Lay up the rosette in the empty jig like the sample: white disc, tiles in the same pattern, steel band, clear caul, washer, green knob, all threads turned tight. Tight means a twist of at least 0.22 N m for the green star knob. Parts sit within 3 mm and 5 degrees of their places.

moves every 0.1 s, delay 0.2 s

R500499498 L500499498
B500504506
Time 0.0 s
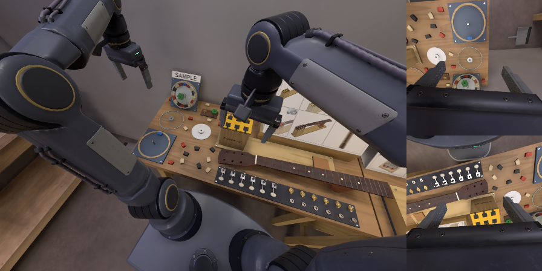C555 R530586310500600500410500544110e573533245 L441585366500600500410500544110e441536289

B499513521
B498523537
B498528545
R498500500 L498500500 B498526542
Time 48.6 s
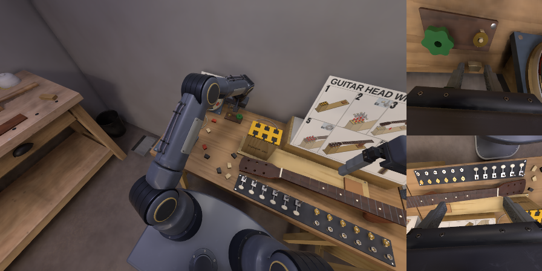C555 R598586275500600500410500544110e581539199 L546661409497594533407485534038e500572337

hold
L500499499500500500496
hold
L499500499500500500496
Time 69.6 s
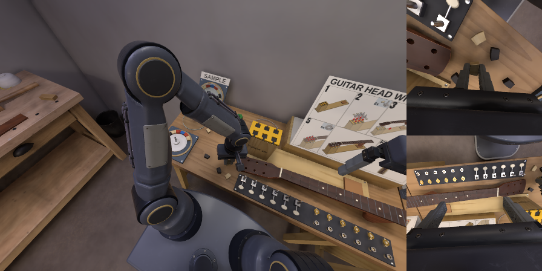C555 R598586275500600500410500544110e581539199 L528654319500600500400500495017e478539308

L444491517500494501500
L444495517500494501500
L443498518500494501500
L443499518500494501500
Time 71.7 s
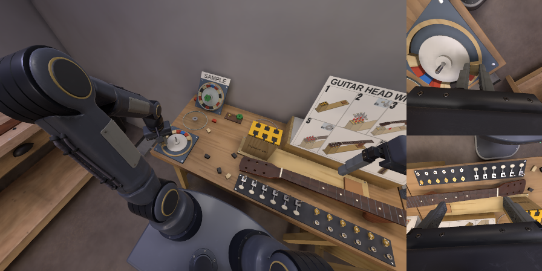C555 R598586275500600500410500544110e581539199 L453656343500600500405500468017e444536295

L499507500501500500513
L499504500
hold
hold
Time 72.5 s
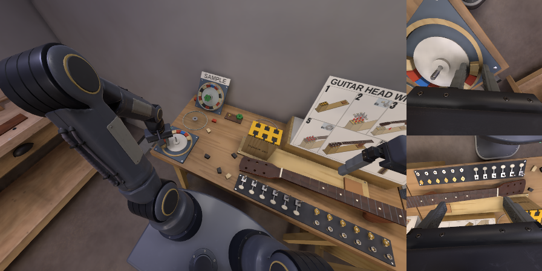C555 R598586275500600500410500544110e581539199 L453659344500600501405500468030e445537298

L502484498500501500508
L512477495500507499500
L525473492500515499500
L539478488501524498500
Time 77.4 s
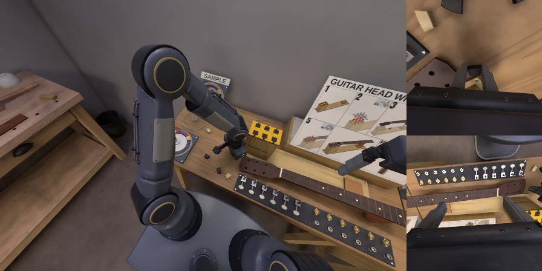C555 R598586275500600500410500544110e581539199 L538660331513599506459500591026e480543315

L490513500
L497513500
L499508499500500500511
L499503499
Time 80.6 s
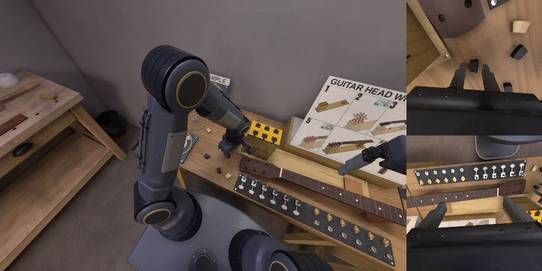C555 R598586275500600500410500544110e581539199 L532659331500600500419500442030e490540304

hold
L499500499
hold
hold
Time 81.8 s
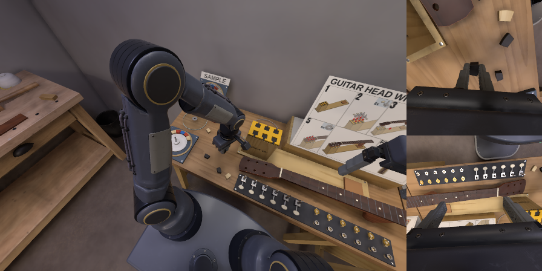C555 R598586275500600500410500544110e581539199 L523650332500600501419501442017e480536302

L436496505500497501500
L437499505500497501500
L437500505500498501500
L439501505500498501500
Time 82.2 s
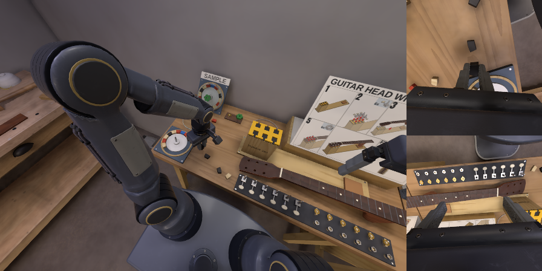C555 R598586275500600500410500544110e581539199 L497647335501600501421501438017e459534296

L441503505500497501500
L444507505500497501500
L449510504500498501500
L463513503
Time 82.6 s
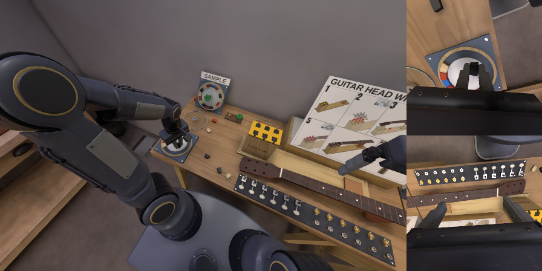C555 R598586275500600500410500544110e581539199 L470648337501600500424501435017e444535288

L479514502500499501500
L490510501
hold
hold
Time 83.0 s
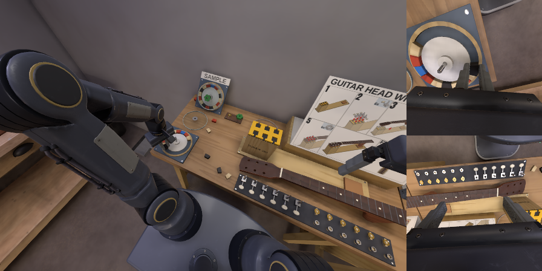C555 R598586275500600500410500544110e581539199 L457654338500600500425500434017e444535289

L500499500
hold
hold
L501500500
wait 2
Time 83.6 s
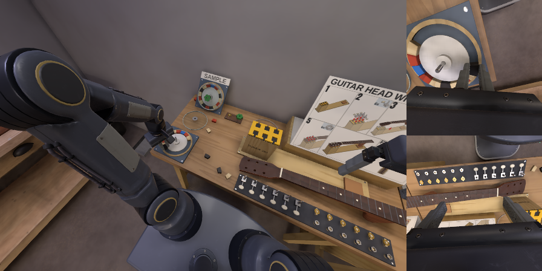C555 R598586275500600500410500544110e581539199 L456654338500600500425500434017e444535290

hold
L500502499
L501504498
L501507498
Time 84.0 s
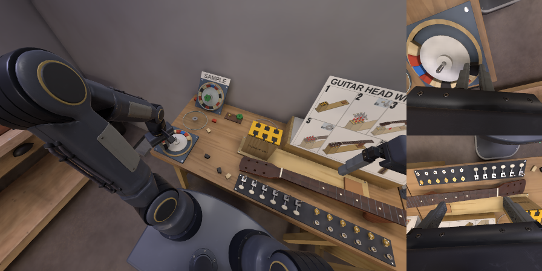C555 R598586275500600500410500544110e581539199 L457654338500600500425500434017e445535290

L500509499
L499508500
L498506501501500500513
L499503500
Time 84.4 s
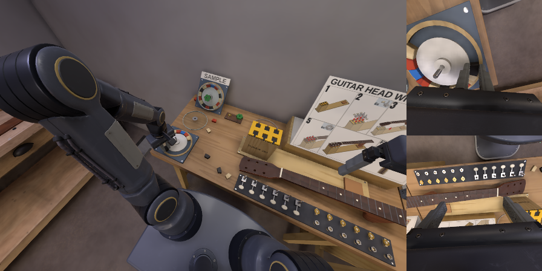C555 R598586275500600500410500544110e581539199 L457658338500600500425500434017e447535294

hold
hold
L500500500
hold
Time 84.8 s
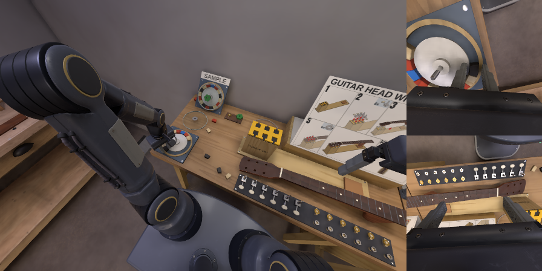C555 R598586275500600500410500544110e581539199 L457659338500600501425500434028e448535295

L500498500
L500492499
L500483501500500500508
L502472510500498499500
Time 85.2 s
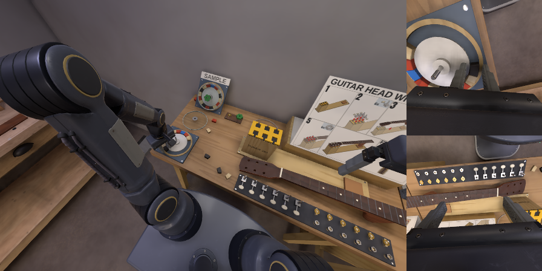C555 R598586275500600500410500544110e581539199 L457659338500600501425500434030e448535295

L506466522500497497500
L511474539500494496500
L515485554500492495500
L517495560499491495500
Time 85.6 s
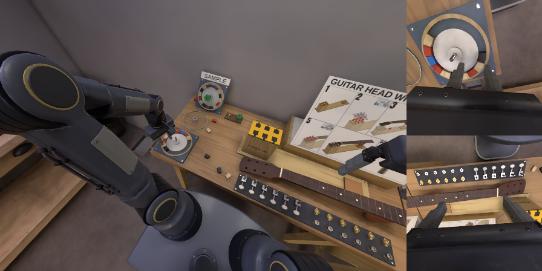C555 R598586275500600500410500544110e581539200 L459647346503600501428503431038e443535289

L516500561499490495500
L516502561500490494500
L516502560501491494500
L516501560500491494500
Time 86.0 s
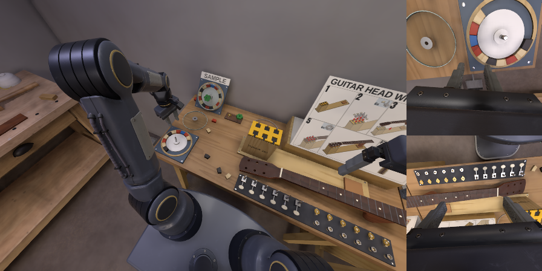C555 R598586275500600500410500544110e581539199 L466645372510599500439506421038e456538306

L515501559500490494500
L516501561500490494500
L516501559499491494500
L516504555499492495500
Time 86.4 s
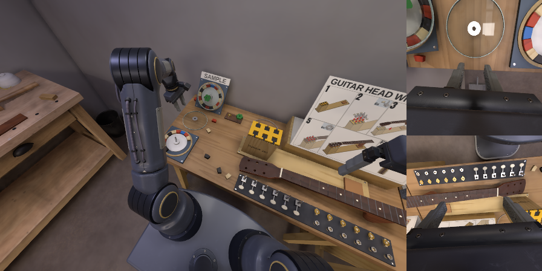C555 R598586275500600500410500544110e581539199 L473645399519598501452511413038e465549326

L517507551500492495500
L520513543500493496500
L523519535500494496500
L521520523500496497500
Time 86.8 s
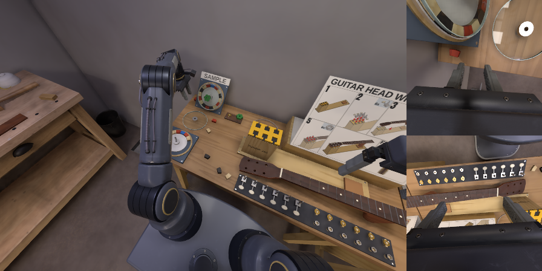C555 R598586275500600500410500544110e581539199 L481648423526597502463512408038e469569344

L514516510
L508509502
hold
hold
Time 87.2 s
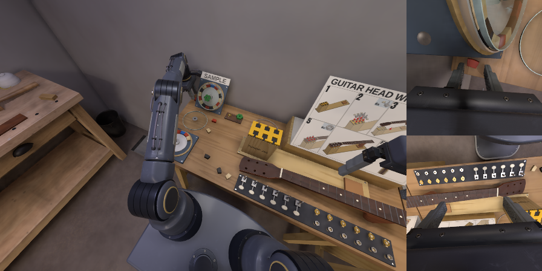C555 R598586274500600500410500544110e581539199 L489656431529596502468512406038e471586352

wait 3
L499499499
hold
L499499498
hold
hold
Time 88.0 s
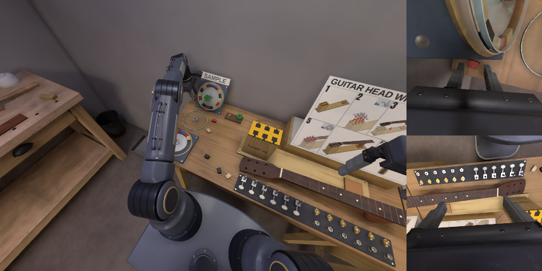C555 R598586275500600500410500544110e581539199 L489656431529596503468513406038e472586352

hold
L502506501500499500500
L504512502
L505513501
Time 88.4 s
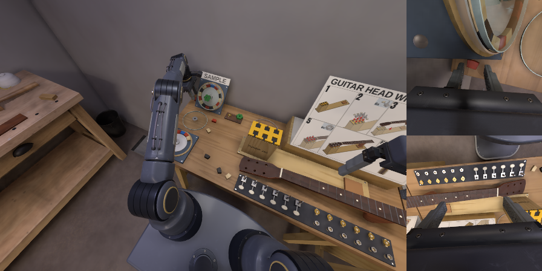C555 R598586275500600500410500544110e581539199 L489656431529596503468512406038e472586352

L504510500500499500496
L502506499
L500501499500500500500
hold
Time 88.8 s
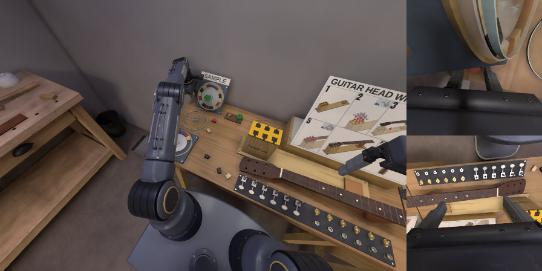C555 R598586275500600500410500544110e581539199 L491662432529596503469512406038e473590353

hold
L500499499500500500496
hold
L500499499500500500496
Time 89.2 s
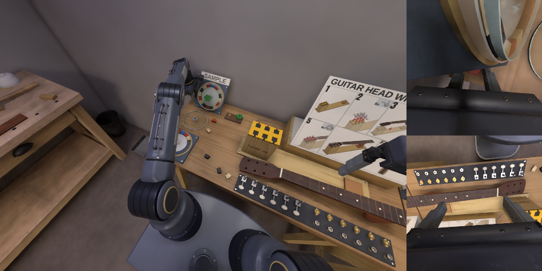C555 R598586275500600500410500544110e581539199 L491662432529596503469512406034e473590353

hold
L499499498500500500496
hold
L500499499
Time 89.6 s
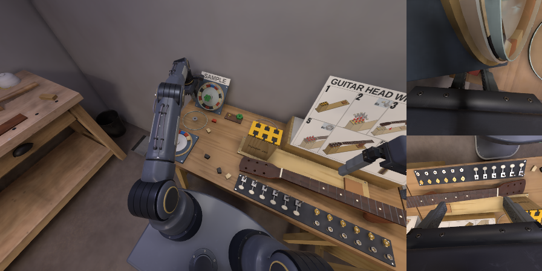C555 R598586275500600500410500544110e581539199 L491662432529596503469512406027e473591353

L500498499
L498492499
L494484497
L486477488500502500500
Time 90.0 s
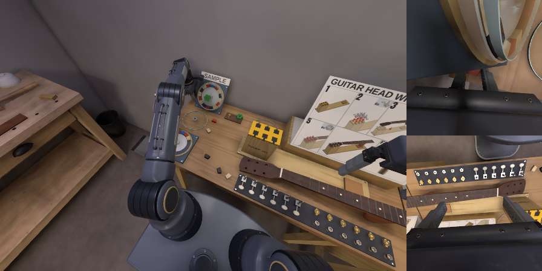C555 R598586275500600500410500544110e581539199 L491662432529596502469512406027e473590353

L481475476500505501500
L486481462500509501500
L496490451500512501500
L504495444500513501500e501454470
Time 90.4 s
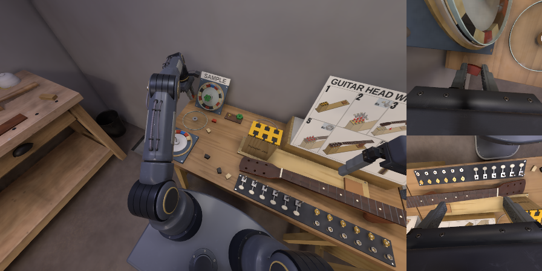C555 R598586274500600500410500544110e581539199 L485652425528596502464512408027e470579349

L506498441499514501500e501461469
L507499440499515500500
L507500440499515500500
L508500440499514500500
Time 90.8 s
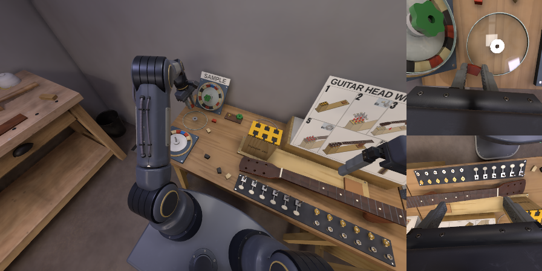C555 R598586275500600500410500544110e581539199 L486651401527596496446512417027e469558336

L509501441499514500500
L514504446499512500500
L520509452499510500500
L526513462499506500500
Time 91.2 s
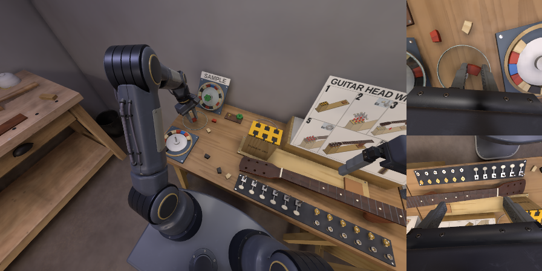C555 R598586275500600500410500544110e581539199 L490651375526596490429512430027e466546322

L529516471500503500500
L527516478500502499500
L521512486
L512509492
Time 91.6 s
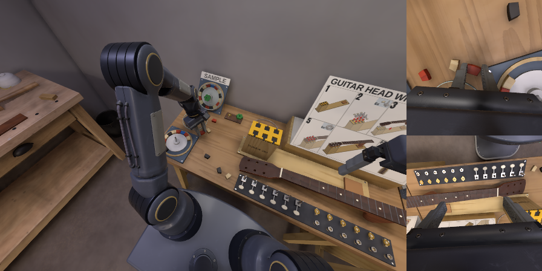C555 R598586275500600500410500544110e581539199 L502658360525596487424512437027e468543318

L504507498500500500511
L500504499
L499501500
hold
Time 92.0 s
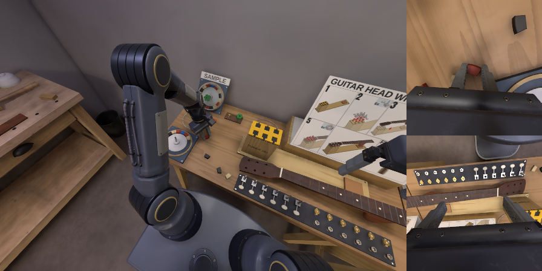C555 R598586275500600500410500544110e581539199 L507662357525596487423512437027e471544320

hold
L500493499
L500486499501501500496
L499482499504511500500
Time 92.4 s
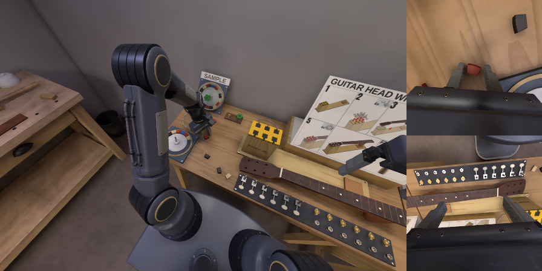C555 R598586275500600500410500544110e581539199 L507662357525596487423512437038e471545320

L499481500508525501500
L500487500510534502500
L500494500511538502496
L500498501510540502500
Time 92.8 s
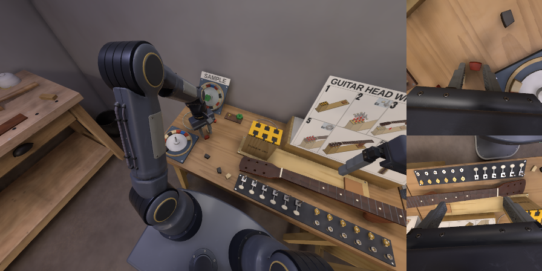C555 R598586275500600500410500544110e581539199 L507654357522597489410516460034e469542315

L500499501509540503500
L500499500509540503500
L500500500508541503500
L499501500507542504500
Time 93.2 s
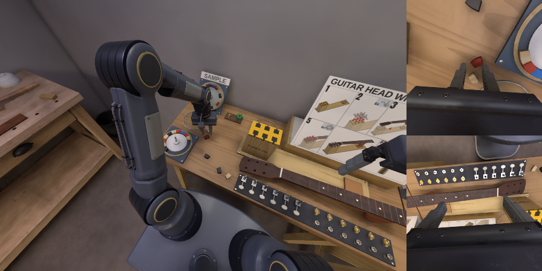C555 R598586275500600500410500544110e581539199 L507653358512599493403514522030e468541315

L500502501506541505500
L500504500505536505500
L500507500503531504500
L499505500501518502500
